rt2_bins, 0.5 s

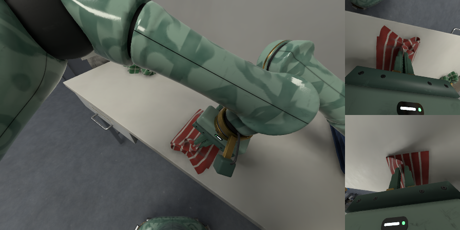R 510 -180 882, 19 27 -94, -57 -75 -33, 12. L 381 -81 882, 19 27 -94, 58 75 33, 3. Base. Head 0 50. Camera 225 -1 1195, 64 0 -77, 0 -100 0

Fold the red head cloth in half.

0 112 107 91 135 122 128 250 113 107 92 135 123 128 247 128 128 128 128 128
